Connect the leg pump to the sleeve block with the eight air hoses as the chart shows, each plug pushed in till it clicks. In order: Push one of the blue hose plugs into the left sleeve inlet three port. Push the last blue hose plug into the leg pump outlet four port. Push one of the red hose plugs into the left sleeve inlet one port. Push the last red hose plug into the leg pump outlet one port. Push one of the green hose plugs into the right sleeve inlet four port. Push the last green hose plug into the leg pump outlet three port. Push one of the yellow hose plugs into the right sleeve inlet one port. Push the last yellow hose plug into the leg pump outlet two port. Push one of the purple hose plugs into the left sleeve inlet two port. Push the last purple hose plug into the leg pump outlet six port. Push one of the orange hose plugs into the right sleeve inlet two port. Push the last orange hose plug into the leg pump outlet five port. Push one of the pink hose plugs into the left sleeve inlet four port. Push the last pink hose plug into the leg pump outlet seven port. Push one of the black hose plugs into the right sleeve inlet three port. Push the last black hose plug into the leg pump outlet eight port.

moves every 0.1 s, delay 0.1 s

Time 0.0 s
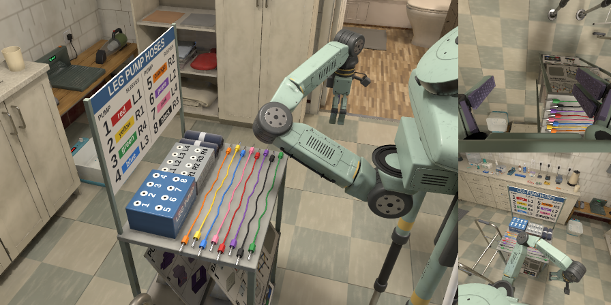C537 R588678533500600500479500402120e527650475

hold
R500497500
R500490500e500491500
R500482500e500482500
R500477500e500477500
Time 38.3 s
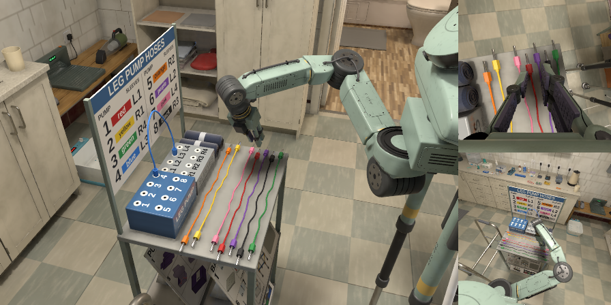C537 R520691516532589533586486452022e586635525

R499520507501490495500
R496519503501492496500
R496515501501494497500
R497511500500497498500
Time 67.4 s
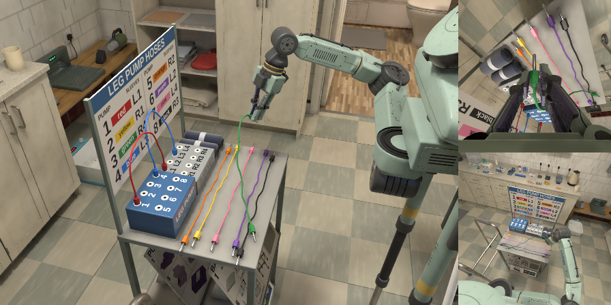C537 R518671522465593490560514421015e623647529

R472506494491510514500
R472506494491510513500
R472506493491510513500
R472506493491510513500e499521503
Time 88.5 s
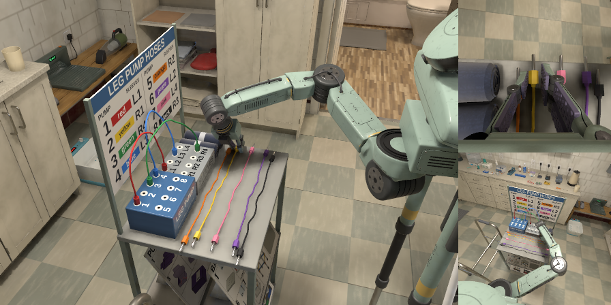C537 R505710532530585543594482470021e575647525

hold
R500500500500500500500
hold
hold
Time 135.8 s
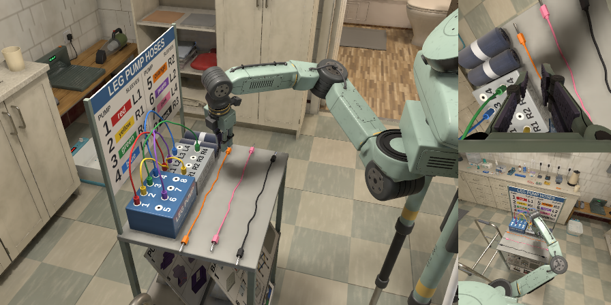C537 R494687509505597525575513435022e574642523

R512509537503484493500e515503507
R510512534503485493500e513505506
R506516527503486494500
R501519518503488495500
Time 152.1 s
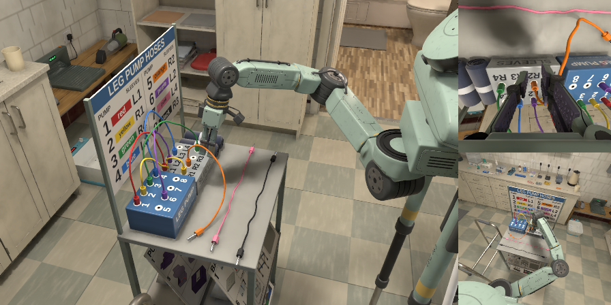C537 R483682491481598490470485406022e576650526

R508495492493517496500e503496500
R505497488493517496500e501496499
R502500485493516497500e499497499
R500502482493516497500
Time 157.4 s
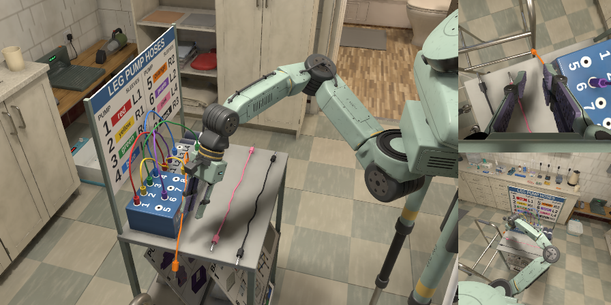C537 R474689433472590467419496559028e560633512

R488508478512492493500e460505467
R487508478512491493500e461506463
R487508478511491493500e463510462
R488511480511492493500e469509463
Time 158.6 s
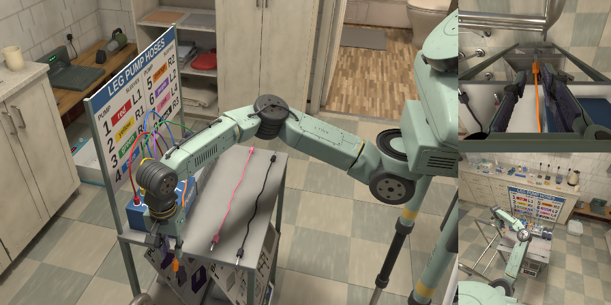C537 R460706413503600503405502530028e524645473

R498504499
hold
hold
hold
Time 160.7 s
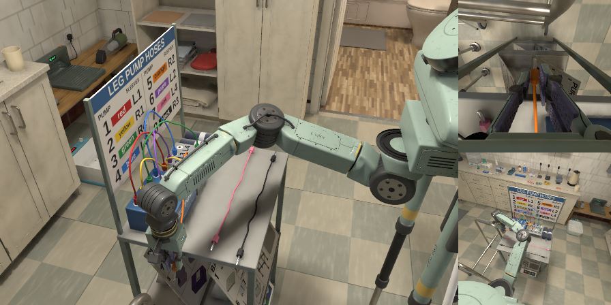C537 R460719415505600508404503528015e522650473

hold
R500496499501500500493
R500491499501499500493
R500483498501497501493
R501477498502495501500e504484496
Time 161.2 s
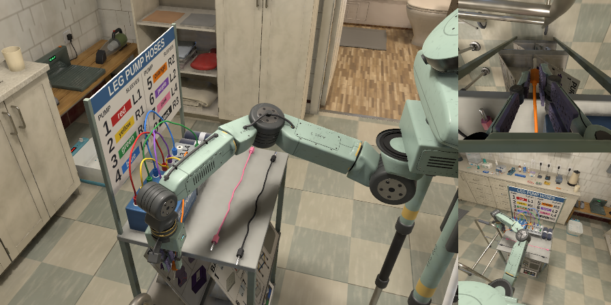C537 R460718414505599509404502527014e522649472

R502471497502494501500
R501468497503493501500
R502468499504490501500
R504470500505488502500
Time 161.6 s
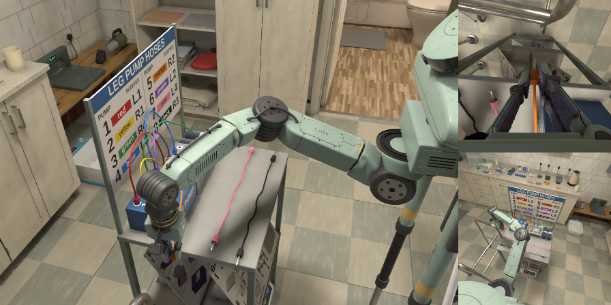C537 R461705413502599512402500519014e523643470

R505471501505486503500
R506473502506484503500
R506474503506483502500e506489502
R506474504507483502500e505493504
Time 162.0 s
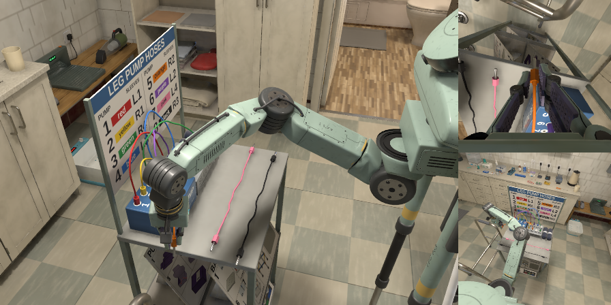C537 R463693414495598519400495497014e526636469

R505475505506483503500e507490506
R504478507506483503500e506493508
R503482510507483503500e504499510
R501486512507484503500
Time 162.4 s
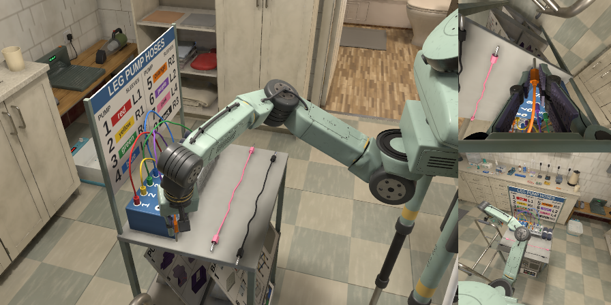C537 R465682416485595526405492471014e529632472

R499488514506484503500
R499488516506483503500
R499489516506483503500e507504519
R499490516506483503500e506508520
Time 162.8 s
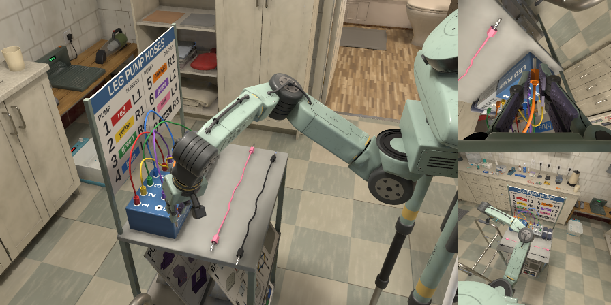C537 R465676422473592530415492447014e532630478

R499491516506484503500
R498491516507484503500
R496494516507483503500
R492500516506484503500e507509519
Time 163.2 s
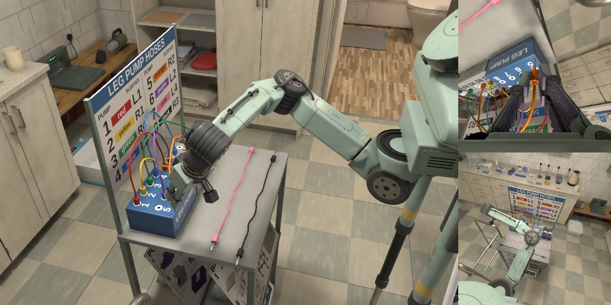C537 R465672429461587530432495427014e536632487

R487506515505486502500e501519518
R482511515504488502500
R480514512503491502500
R481513510503494502500
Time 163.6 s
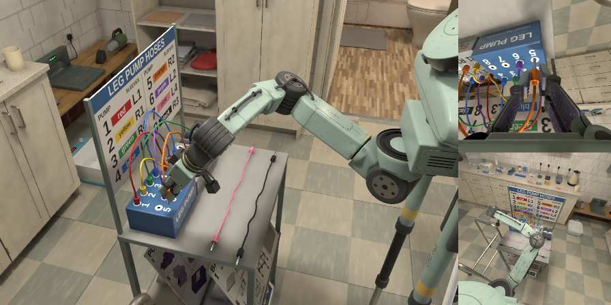C537 R461673435453584527448499414014e538638494

R486509507502496501500
R491504504
R495501502
hold
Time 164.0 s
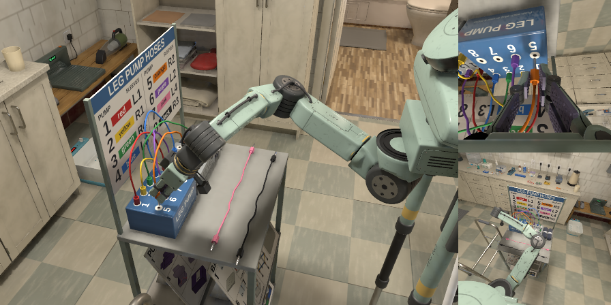C537 R453678439449582526456501410014e537641495

hold
hold
R501503500
R501505500499500501500
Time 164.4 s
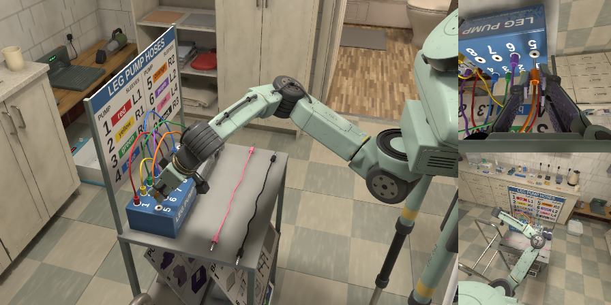C537 R453678439449582526456501410014e537641495

R500508500
R500509501499500499500
R499509501498500496500
R499507500496500492500
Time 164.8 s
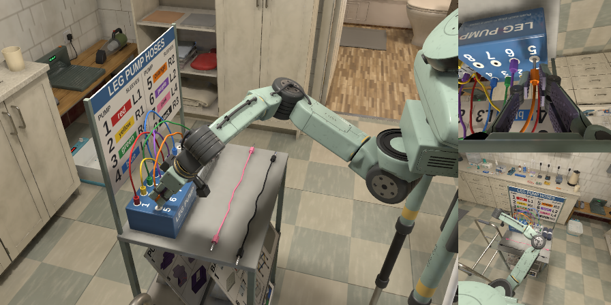C537 R453682439450583525456500410014e537643496

R499505500494500488500
R500505500494500487500e494504493
R500509500495500490500e495504495
R500513500497500493500e496506497
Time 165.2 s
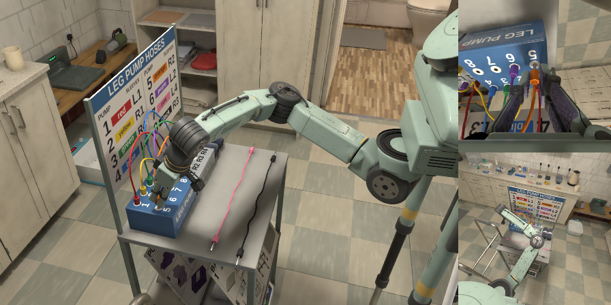C537 R453683440463591518455499410014e535645495

R499515500
R500518500
R500520500
R499517500
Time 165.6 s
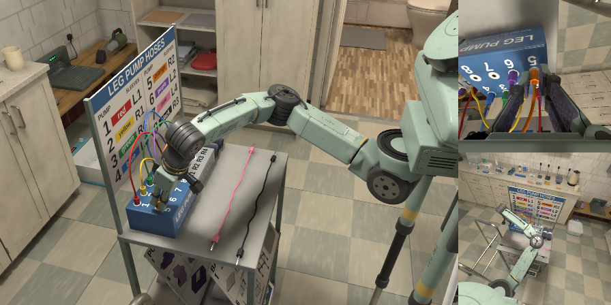C537 R453687440466593516455499410014e534647494

hold
R499512500
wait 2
R499507500
R499502500499500497510
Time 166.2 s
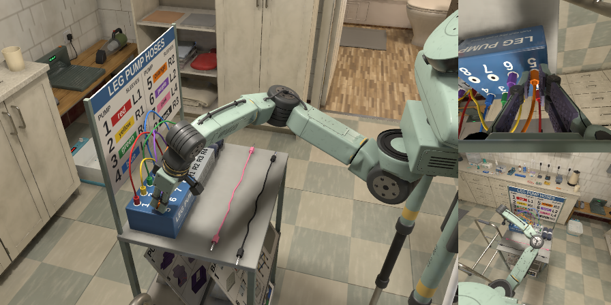C537 R453687440466592517455499411014e534648494

R499501500499500498508
hold
hold
R501499500
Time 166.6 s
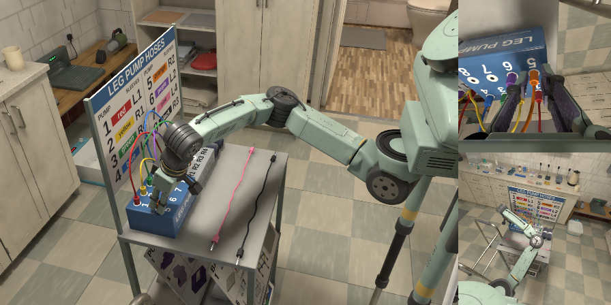C537 R452688440467593516455500411022e534648494

R503498499
R506495498
R510491497500498499500
R514489497500497498500
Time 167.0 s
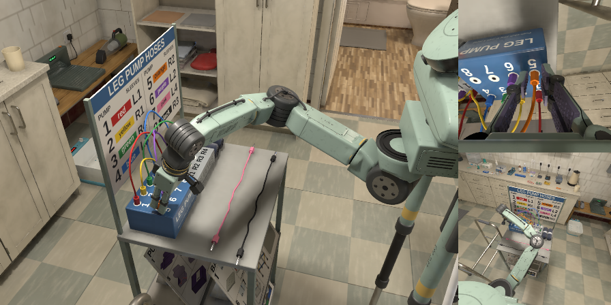C537 R454687439467593516455500411022e534648494

R517489499501494496500e506491504
R518489502501491495500
R518491506501488493500
R517494510502486491500
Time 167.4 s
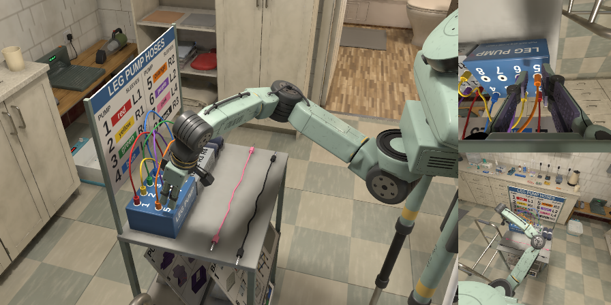C537 R461682439471595514464502407022e537645496

R516495512502485490500
R516494512502484490500
R517496514502485490500
R517497517502485490500e508497508
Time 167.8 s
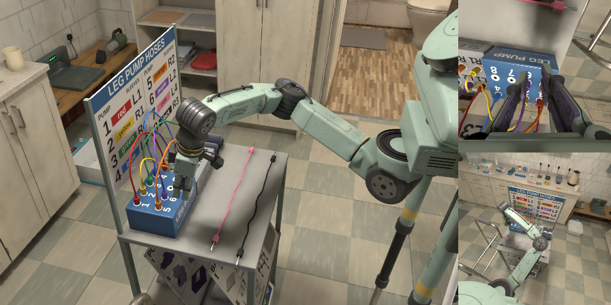C537 R468679443481598511487508401022e539645500

R518499523502484489500e515489511
R520502530502484490500e519489515
R521504536502485490500e520496518
R521506540502485490500e524493518
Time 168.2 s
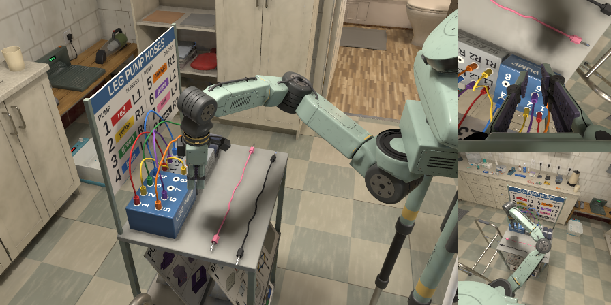C537 R476678453493599510512511401022e545642505

R521507541501484490500e524494517
R522507542502484490500e521501517
R522507542502484490500e522497515
R521507541502485490500e523491512
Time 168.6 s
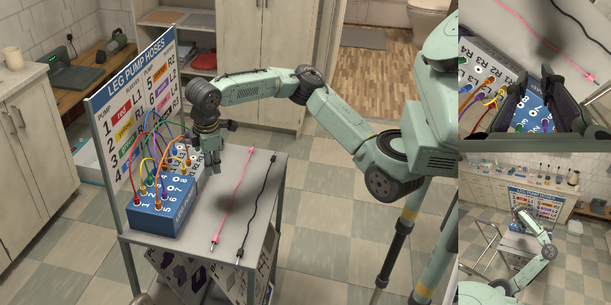C537 R486681471505599512536510407022e556641513

R522507541502485490500e521496511
R522507540502484490500e520500511
R522507541502484490500e522492508
R523507542502484490500e522491507
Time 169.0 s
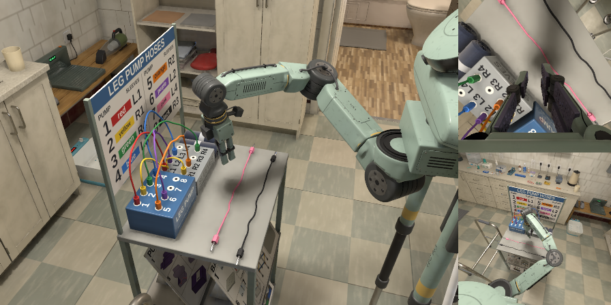C537 R496684489516597517558505419022e566639518

R523507542502484490500e521498509
R523508541502484490500e519503510
R523507541502485490500e519503509
R522507540503485490500e520496505
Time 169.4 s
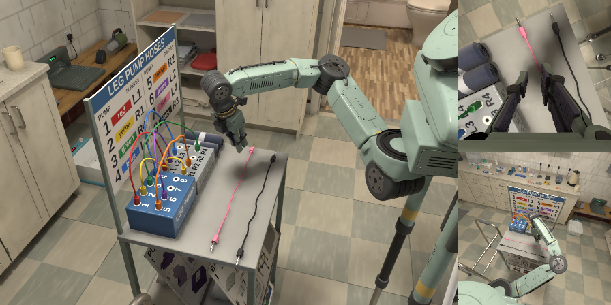C537 R506688507525594524576496436022e575638522

R520509538503485491500e520488501
R518511534502485491500e516492501
R512514527502486492500e508502503
R505519519501488492500e501507503
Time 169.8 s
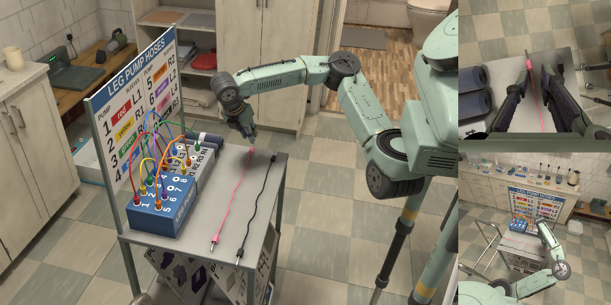C537 R515692523532589534588486454022e584636524

R499521511501490493500
R496521505501491495500
R496515501501494497500
R497510500501496499500
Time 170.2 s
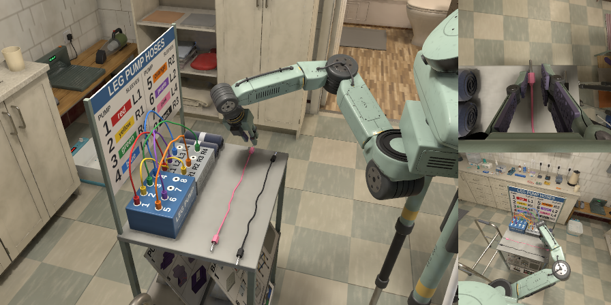C537 R516700529535585540592477468022e582639525

R498505500
hold
hold
hold
R501503500
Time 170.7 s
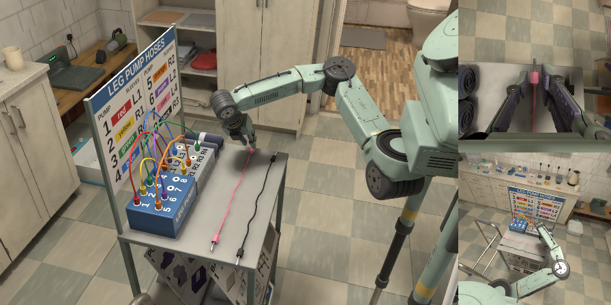C537 R515703529534584542593476471022e581641525

R501507499
R502510499
R503512499
R503511500
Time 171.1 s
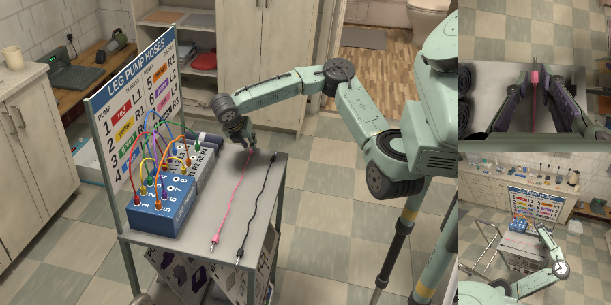C537 R516706529534584542593476471022e581642526

R502508500499500500500
R501506499
R501504499
hold
